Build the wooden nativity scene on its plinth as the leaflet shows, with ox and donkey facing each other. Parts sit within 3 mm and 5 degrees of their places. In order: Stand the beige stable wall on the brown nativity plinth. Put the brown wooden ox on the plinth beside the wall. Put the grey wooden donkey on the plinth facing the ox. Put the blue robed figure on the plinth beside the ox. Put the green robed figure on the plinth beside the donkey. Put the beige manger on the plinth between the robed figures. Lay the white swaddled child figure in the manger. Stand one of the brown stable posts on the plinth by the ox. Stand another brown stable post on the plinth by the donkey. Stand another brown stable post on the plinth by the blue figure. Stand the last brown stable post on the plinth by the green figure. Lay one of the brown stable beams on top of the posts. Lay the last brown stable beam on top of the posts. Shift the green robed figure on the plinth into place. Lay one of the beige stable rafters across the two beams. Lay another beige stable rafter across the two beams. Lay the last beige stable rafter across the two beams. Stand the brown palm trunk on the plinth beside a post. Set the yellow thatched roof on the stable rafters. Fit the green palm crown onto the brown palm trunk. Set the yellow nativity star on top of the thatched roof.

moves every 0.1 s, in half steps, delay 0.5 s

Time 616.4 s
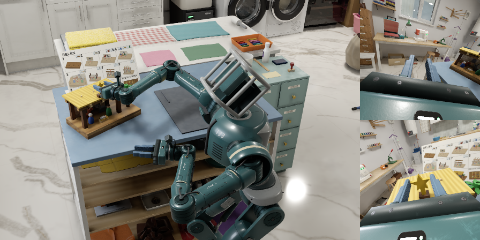C534 R402746695432512572573502569050e489735712 L453760584400499509509500600031e501762505

R500502500
hold
R500502500500500498500
R500500498501500496500
R498500499503500495500
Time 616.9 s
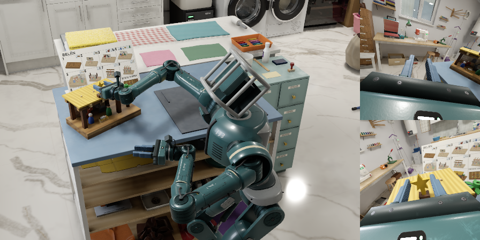C534 R402746695432513572573501569050e489735712 L453760584400499509509500600031e501762505

R497498497506500492500
R497498497508500492500
R495498497510500489500
R495500497510500489500
R495500495510500489500
R497502495510500489500
R498502499
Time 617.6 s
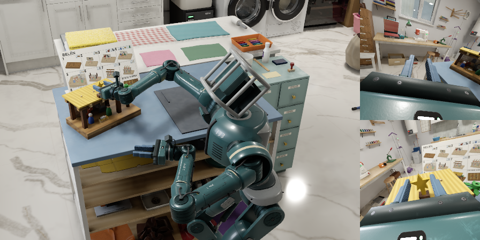C534 R401746695432514572573497569050e489734712 L453760584400499509509500600031e501762505

R498502500
R500504500
hold
R498504500
R498506499
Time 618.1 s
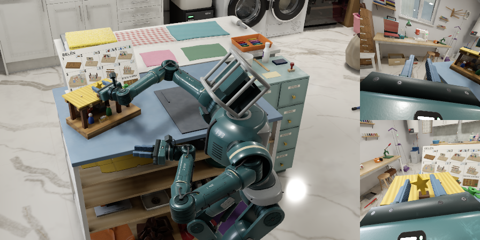C534 R400746694433513573572483568050e487733709 L453760584400499509509500600031e501762505

hold
hold
R500506500497500503500
R500506502493500506500
R500508502491498506500
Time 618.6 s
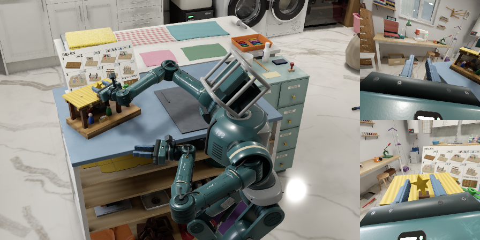C534 R400746694434513574572483568050e487733709 L453760584400499509509500600031e501762505

R498504499500500498500
hold
R498504499501500498500
hold
hold
hold
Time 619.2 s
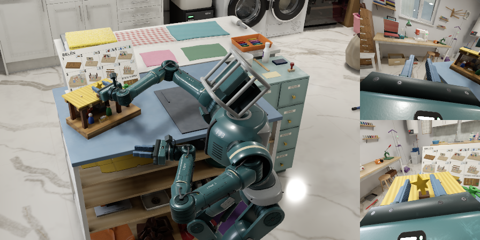C534 R400746694433512573572488568050e487734710 L453760584400499509509500600031e501762505

R498506499498498499500
R496504499495498497500
R496504501493498496500
R497504503492500494500
R497504503492502492500
R494504501492500492500
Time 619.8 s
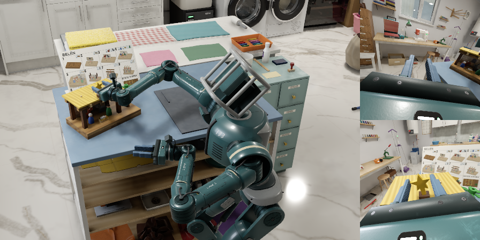C534 R400746694434512574572485568050e487733709 L453760584400499509509500600031e501762505

R495504503490500492500
R497504503490502492500
R497504503492502494500
hold
R498504499
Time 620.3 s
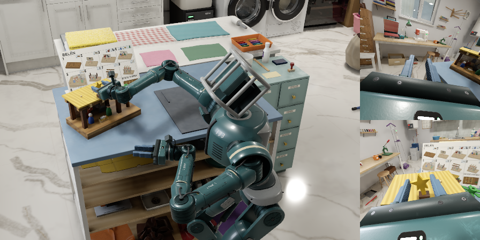C534 R399746694434519573571485568050e487733709 L453760584400499509509500600031e501762505

R498506499
hold
R498506500
hold
hold
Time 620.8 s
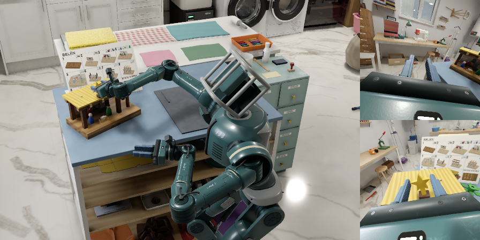C534 R399747695436527572571485568050e487732709 L453760584400499509509500600031e501762505

R496506501
R496508501
hold
hold
hold
R498508499
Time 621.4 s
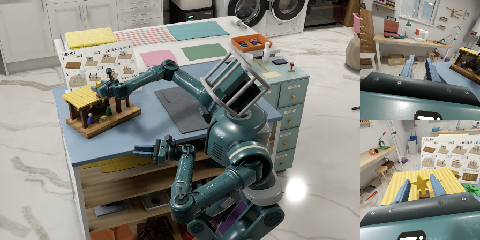C534 R399747695436527572571485568050e487732709 L453760584400499509509500600031e501762505

R499508496500500500500
R500508498499498504500
R501508498500498508500
R504510499498498509500
R498502500500500500500
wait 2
